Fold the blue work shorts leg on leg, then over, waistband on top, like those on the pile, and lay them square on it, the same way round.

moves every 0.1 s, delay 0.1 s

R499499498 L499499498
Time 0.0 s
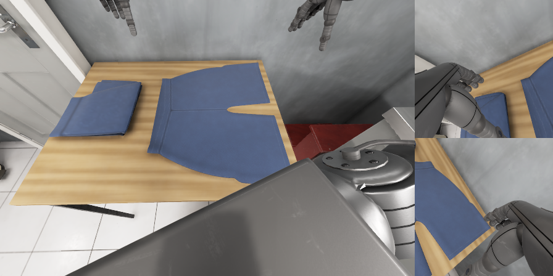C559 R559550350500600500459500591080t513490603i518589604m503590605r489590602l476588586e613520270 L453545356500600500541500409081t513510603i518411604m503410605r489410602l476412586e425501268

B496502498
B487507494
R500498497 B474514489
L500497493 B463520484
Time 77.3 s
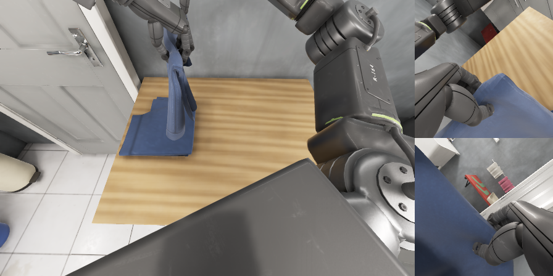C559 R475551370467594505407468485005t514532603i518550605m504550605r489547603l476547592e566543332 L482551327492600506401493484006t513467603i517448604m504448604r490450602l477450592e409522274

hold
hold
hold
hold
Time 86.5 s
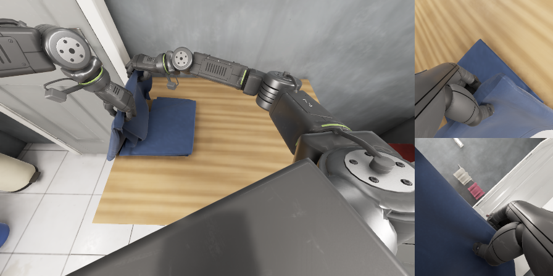C559 R437594367435575511425434501005t514532602i518550605m504550605r489547603l476547592e550579331 L436594323454589507411454501006t513467603i517449604m504448604r490450602l477450592e400519264

R519512499500500501500 L520512499500500504500e517498514
R518512498500500501500 L519512498e516498513
R517512498500500501500 L517512498500500503500e515500513
R516511498500500502500 L516512498500500503500
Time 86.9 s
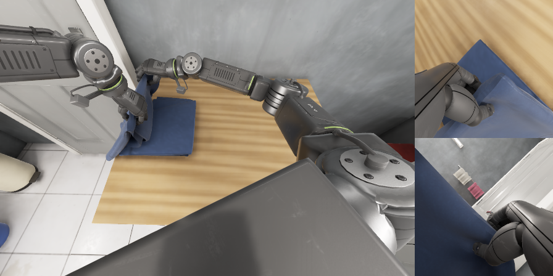C559 R442597367434574511425433501005t514532602i518550605m504550605r489547603l476547592e554582329 L441597323451587507413451501006t513467603i517449604m504448604r490450602l477450592e404518267

R515511498 L515511498501500503500
R514510498 L514510498501500503500
R512510499 L513509498500500503500
R510509499 L511509499500500503500
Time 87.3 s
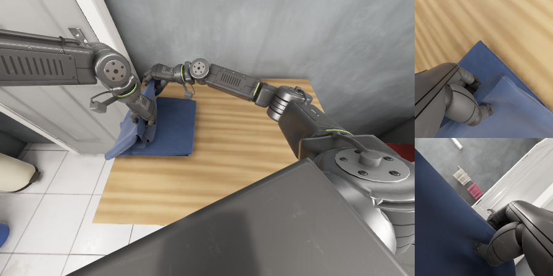C559 R447601367433573511427432501005t514532602i518550605m504550605r489547603l476547592e558586327 L446601323448585507415448501006t513467603i517449604m504448604r490450602l477450592e409518271

R509508499500500501500 L510507499e507507509
L506505499e502507506
R504502498
L501500498
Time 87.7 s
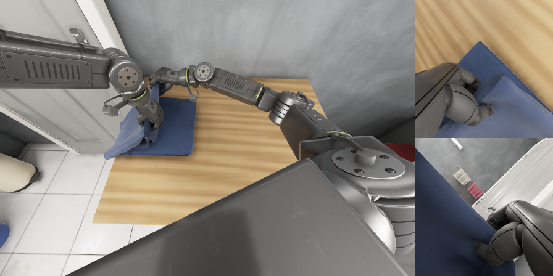C559 R450604367432573511427432501005t514532602i518550605m504550605r489547603l476547592e560589325 L450604323445584507416445501006t513467603i517449604m504448604r490450602l477450592e411519274

hold
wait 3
R499499499
R498499499 L499499498
hold
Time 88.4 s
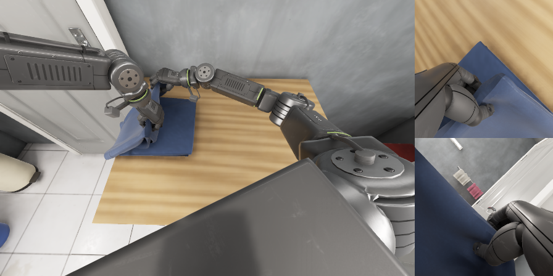C559 R450605367432572511427431501005t514532602i518550605m504550605r489547603l476547592e560589325 L450605323446584507416445501006t513467603i517449604m504448604r490450602l477450592e411520274

hold
hold
L500499499
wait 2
R502501498 L502502498500500501500
R505504498 L505504498e502507505
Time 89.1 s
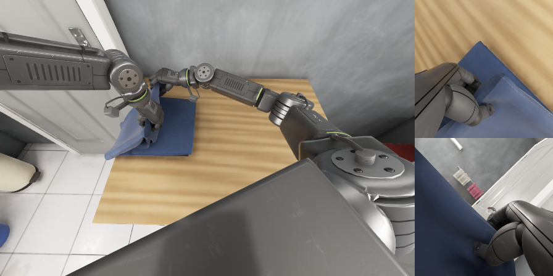C559 R450605367432572511427431501005t514532602i518550605m504550605r489547603l476547592e560589325 L450605323446584507416445501006t513467603i517449604m504448604r490450602l477450592e411520274

R508506498 L508506498500500502500e503511507
R510508499 L510508499500500503500e504512508
R511509499501500501500 L511509499e507512510
R512509499 L512510499501501503500e508511510
